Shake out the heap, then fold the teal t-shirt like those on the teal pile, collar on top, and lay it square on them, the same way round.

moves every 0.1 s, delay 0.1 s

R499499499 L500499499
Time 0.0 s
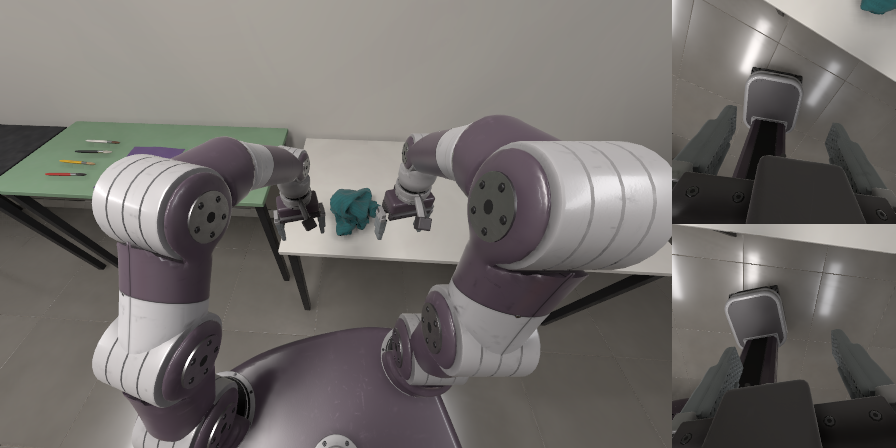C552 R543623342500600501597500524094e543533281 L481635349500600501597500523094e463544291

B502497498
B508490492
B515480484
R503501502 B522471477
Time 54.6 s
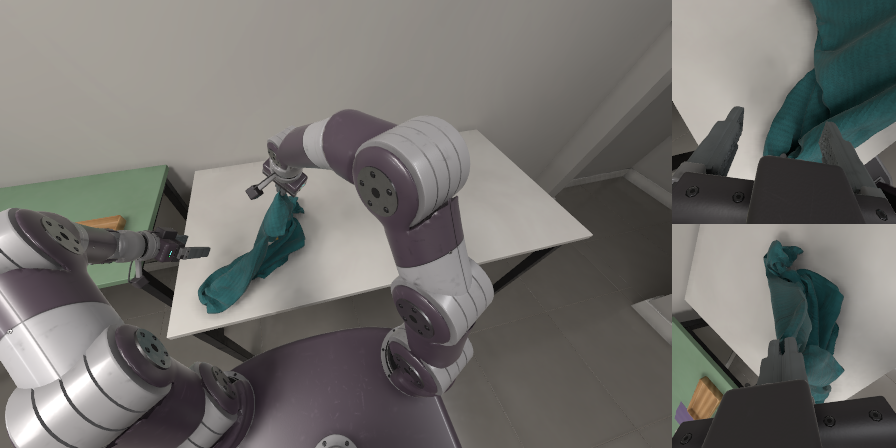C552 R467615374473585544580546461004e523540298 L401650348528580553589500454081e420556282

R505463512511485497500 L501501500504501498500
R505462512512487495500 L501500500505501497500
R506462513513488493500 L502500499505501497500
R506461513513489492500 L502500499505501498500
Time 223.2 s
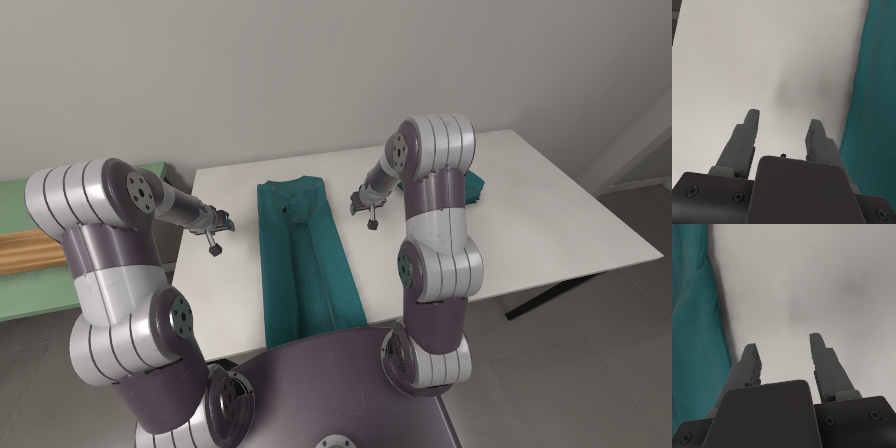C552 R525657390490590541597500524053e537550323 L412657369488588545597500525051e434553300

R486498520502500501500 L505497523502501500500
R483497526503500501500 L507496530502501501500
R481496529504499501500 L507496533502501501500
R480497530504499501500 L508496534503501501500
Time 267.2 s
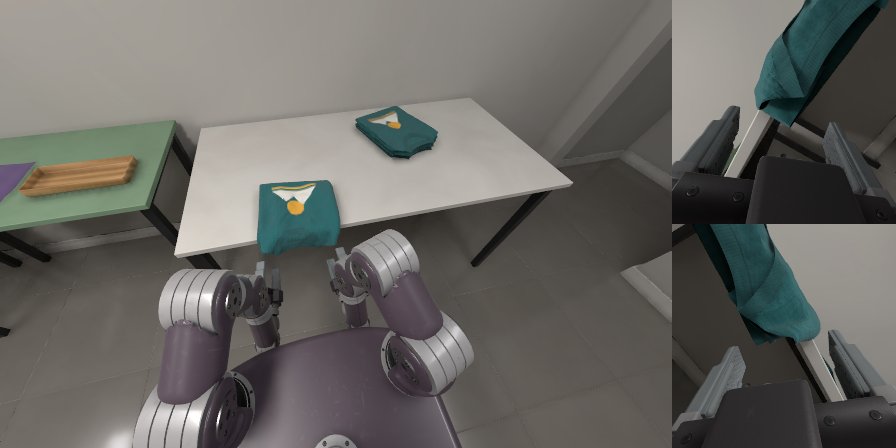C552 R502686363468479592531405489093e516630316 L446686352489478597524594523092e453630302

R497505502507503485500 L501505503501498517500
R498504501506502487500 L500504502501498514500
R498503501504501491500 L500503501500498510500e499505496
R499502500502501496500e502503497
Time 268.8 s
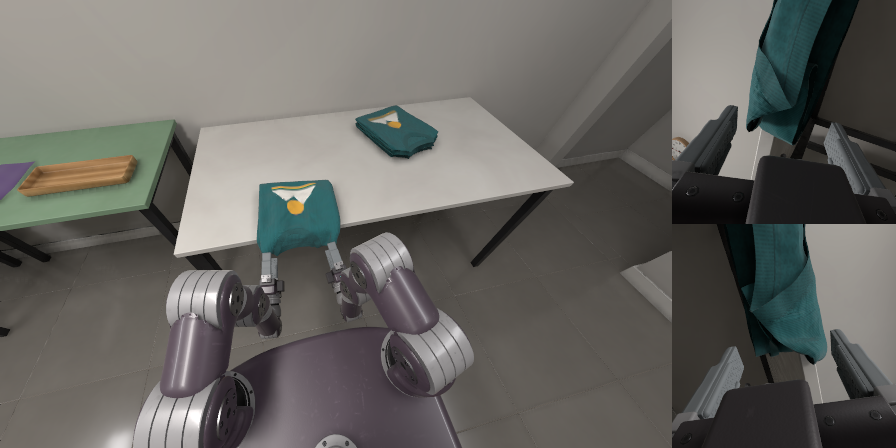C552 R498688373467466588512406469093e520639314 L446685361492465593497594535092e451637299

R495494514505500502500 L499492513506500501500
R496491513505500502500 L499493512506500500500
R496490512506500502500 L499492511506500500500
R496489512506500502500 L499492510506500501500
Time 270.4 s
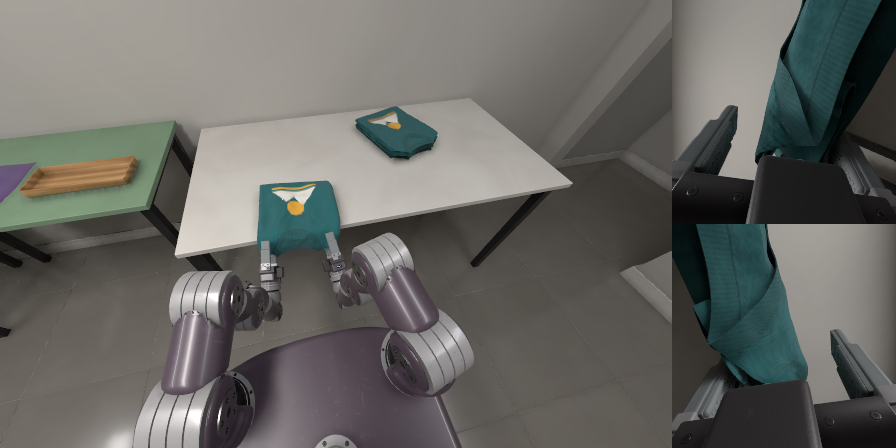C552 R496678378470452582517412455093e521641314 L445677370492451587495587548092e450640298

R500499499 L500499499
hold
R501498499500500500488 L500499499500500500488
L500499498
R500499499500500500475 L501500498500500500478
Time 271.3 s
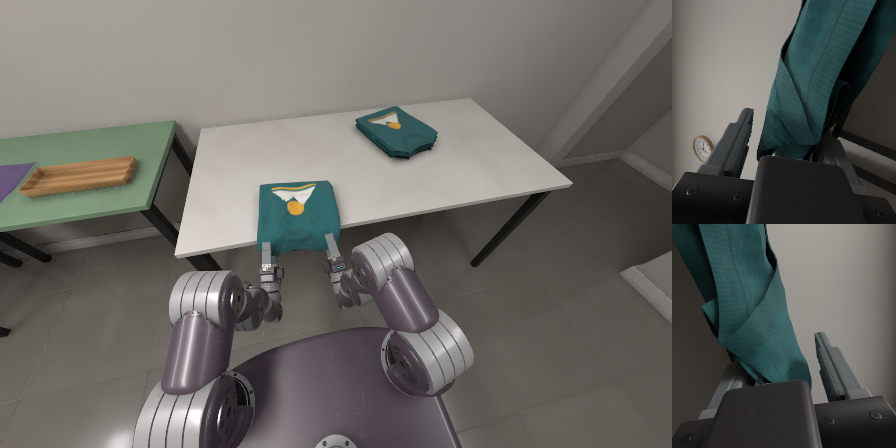C552 R496678378470452582517412455062e521640314 L445677369492452587495587548062e450640297

hold
R500499499500500500482 L500499499500500500482
hold
hold
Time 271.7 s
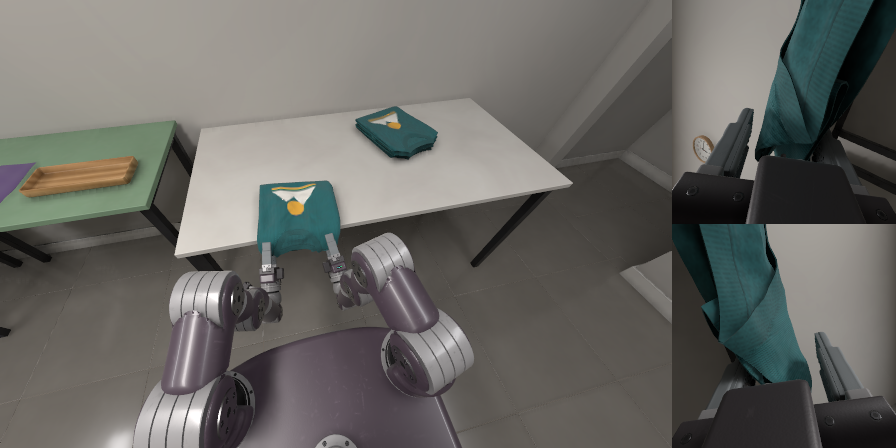C552 R496678378470452582517412455057e521640314 L445677369492452587496587548053e450640297

hold
hold
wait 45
R501499499500500500490 L500499499500500500490
R501500499500500500490 L500499499500500500490
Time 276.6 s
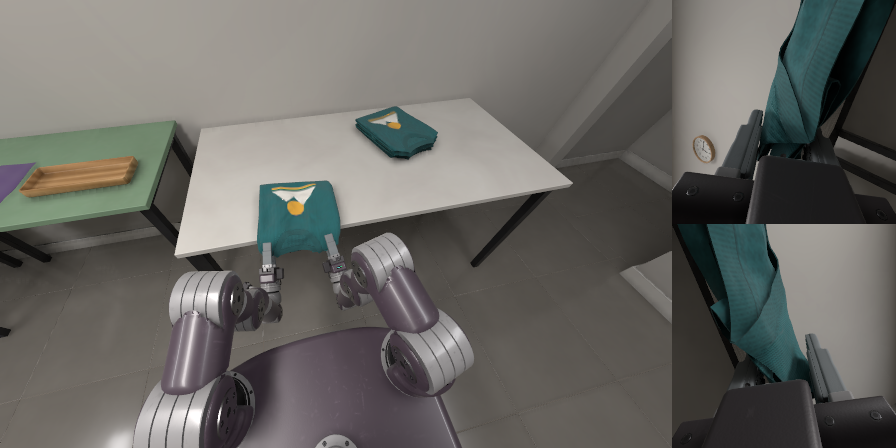C552 R496678378470452582517412455045e521640314 L445677369492452587496588548044e450640297

R500499499500500500490 L501499499500500500493
hold
hold
hold
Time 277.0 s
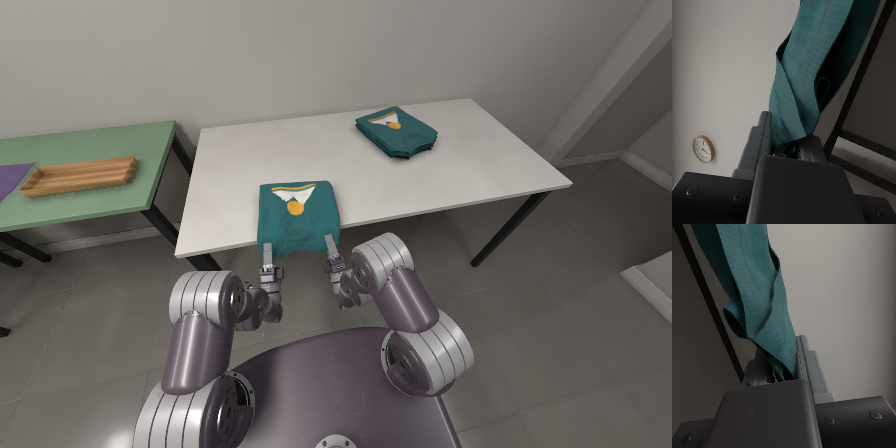C552 R496678378470452582517412455026e521640314 L445677368492452587496588548027e450640297

R501500500500500500490 L500499500500500500490
R501500500500500500490 L500499500500500500490
R500499499501500500496 L500499499500500500497
hold
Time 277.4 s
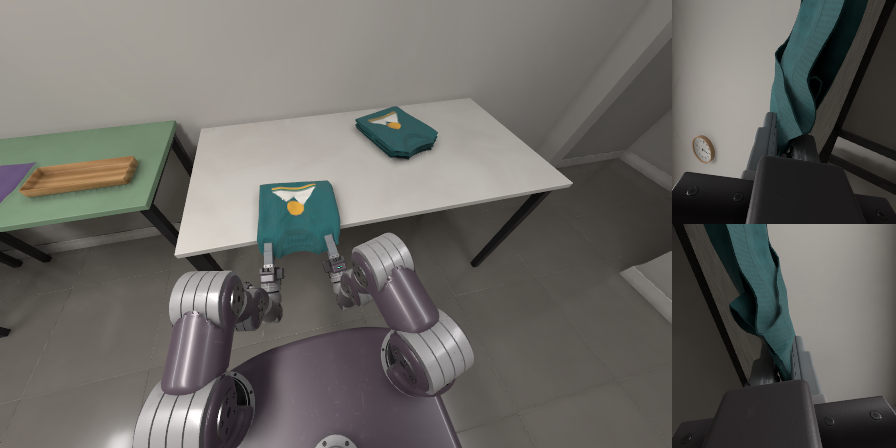C552 R496678378470452582517412455017e521640314 L445677369492452587496588548017e450640297

R500499499500500500500
R500499499500500500493 L500499500500500500493
R500499499500500500493 L500499500500500500493
R500499500500500500494 L500499499501500500495
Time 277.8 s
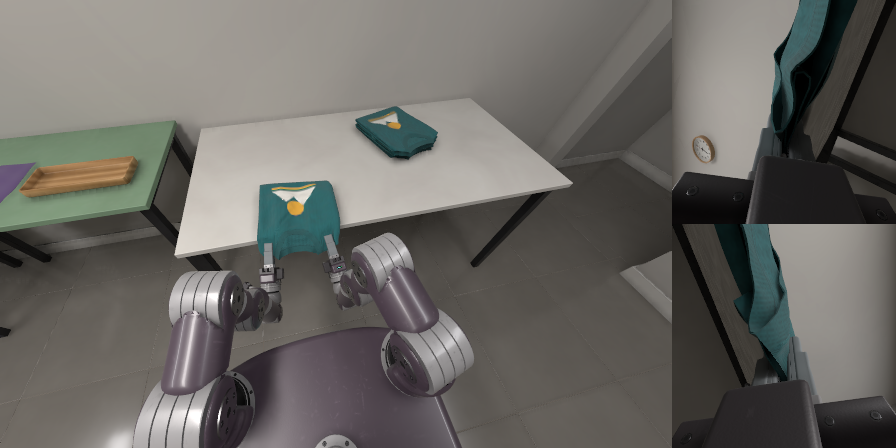C552 R496678378470451582516413454012e521641314 L445677369492452587496588548010e450640297

R501499500500500500494 L500499499501500500495
R501499499500500500495 L500499499500500500495
hold
hold
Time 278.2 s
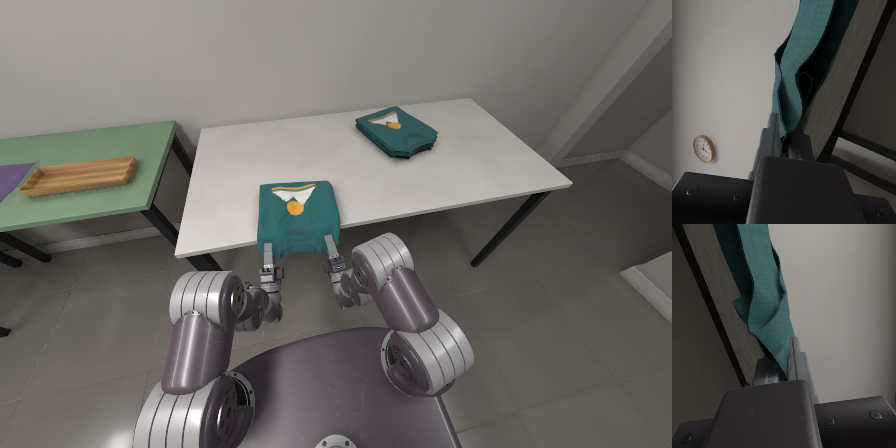C552 R496678378470452582516413454011e521640314 L445677368492451587496587548010e450640297

hold
hold
R500499500497500499500 L500499500497500500500
R500499500494500498500 L500499501494500500500
R499496500491500497500 L500496501490500499500
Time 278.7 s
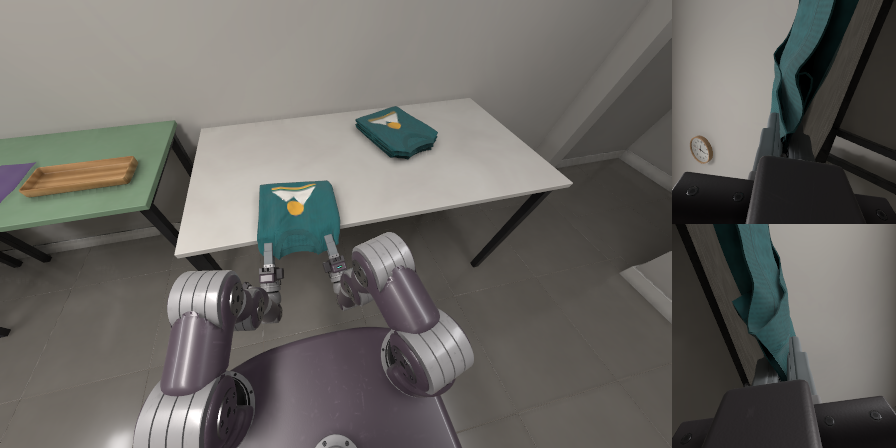C552 R496678378469454583515411457011e521639314 L445677369492454589496589546010e450639297

R499493501488500496500 L500494500487500499500
R500489501487500495500 L500490500486500499500
R500486501487500495500 L500488501486500499500
R500482502487500496500 L500484501486500499500
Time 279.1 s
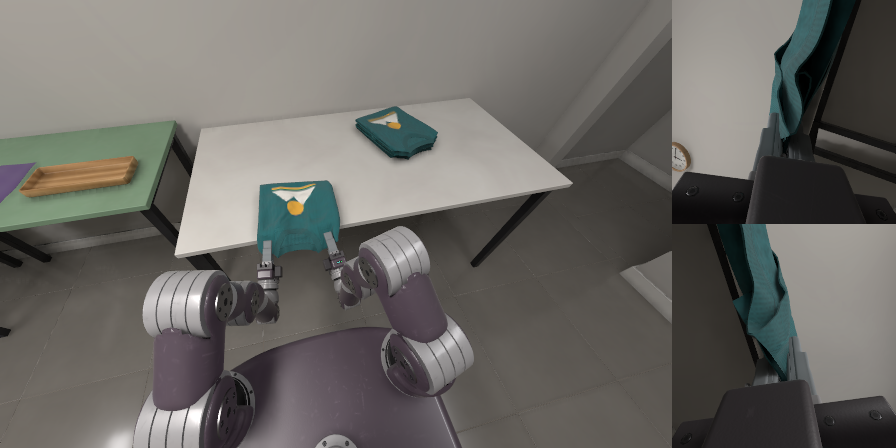C552 R496675378467471590509404473011e521627314 L445675369492471595497596529010e450627297

R499478502487500496500 L500479501486500499500
R499473504488500496500e499470503 L499474503488499499500e500446520
R499469506489500496500e501475500 L498469505489499499500e499446520
R499466508490500496500e503473496 L498466507491500499500e499448509
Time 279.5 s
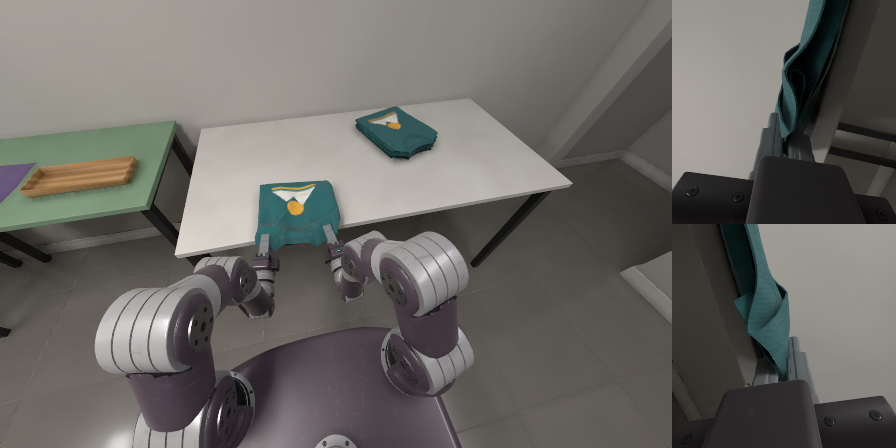C552 R495666380466489593504401490011e521608314 L445666370491490599499600509009e450607300

R499465508491500497500 L498466508493500500500
R498464510493500498500 L497466509495499500500
R497466513496500499500 L496468511497499500500
R496468516498500499500 L496469513497499500500
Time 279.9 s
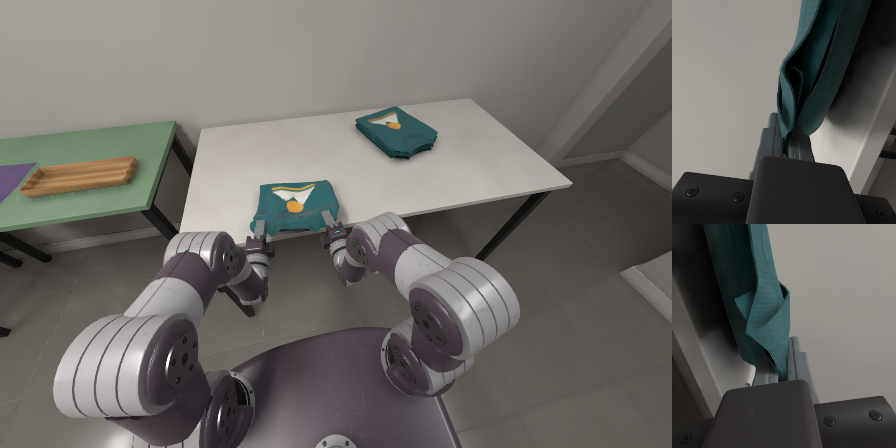C552 R494652384465501594500400501011e524588310 L443652374490500600500600500009e450587301

R496469517498499499500 L496469515497500500500
R496469517498499499500 L496469516498500500500
R496470518498500499500 L496470516498499500500
R496471519 L496471517498499500500
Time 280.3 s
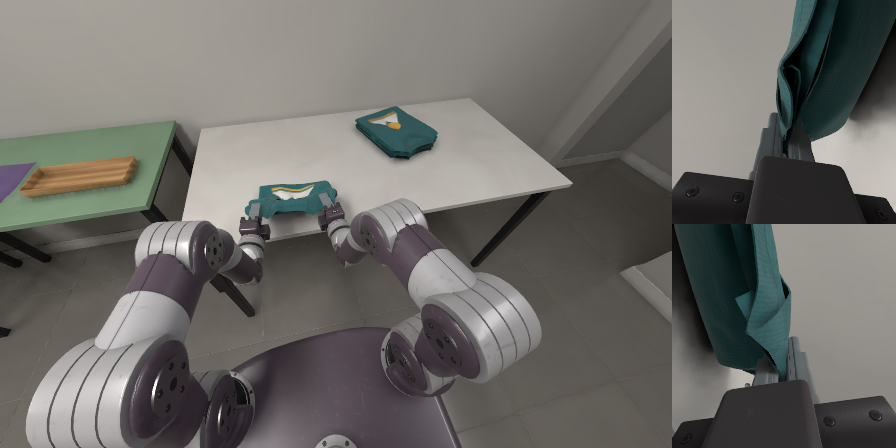C552 R493639391465504593498400504011e526578308 L442639381490504599500600496009e449575297

R496471520498500500500 L496472518498500499500
R495471521498500500500 L495472519498500499500
R495472521498500499500 L495472519
R495473521 L495472520499499500500
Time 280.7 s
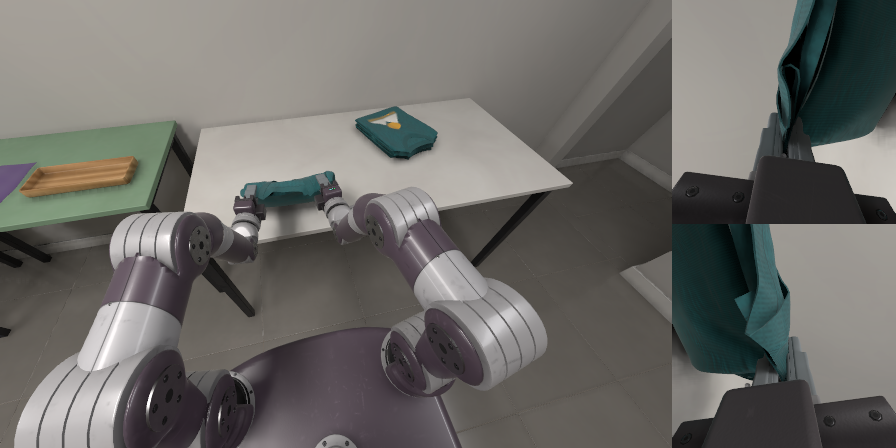C552 R491628400465507593498400506011e528570307 L440628389489507599501600493009e449567294

R495473521 L496472520
R495473522499500500500 L496473520499500500500
R496474521 L495474520499500500500
R497479517 L496479516
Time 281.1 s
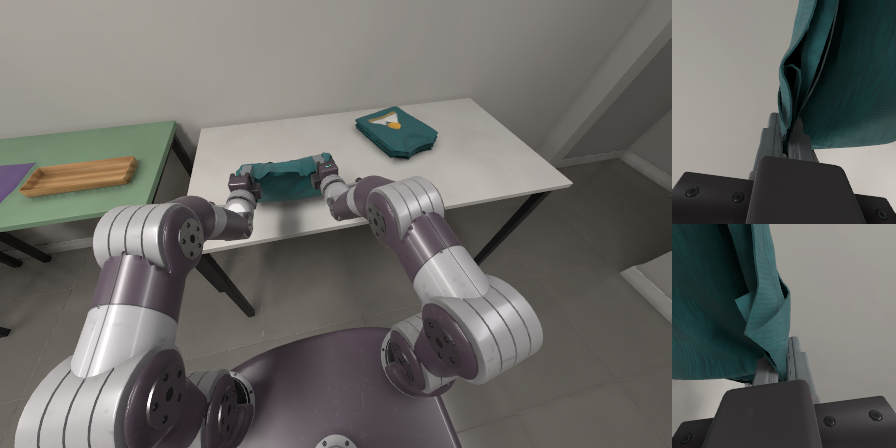C552 R488617410465508593497400508011e528566308 L438617398489508599501600492009e448562293

R497484512 L498485511499500500500
R498491506 L499492505
Re497486510 L500496501
hold
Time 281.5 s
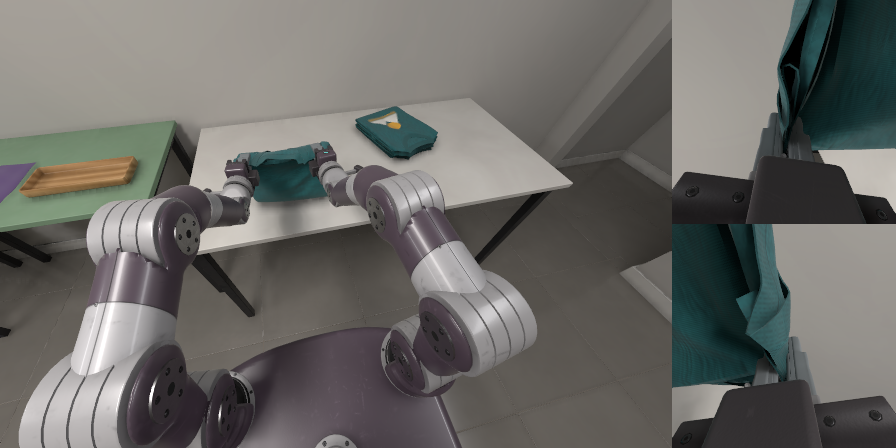C552 R487612415465508593497400508011e528565310 L437612402489509599501600491009e448560293

hold
hold
R501496498 L500496499
R501490498e500490500 L500490499e500491501
R500482499e500482501 L500482498e500483501
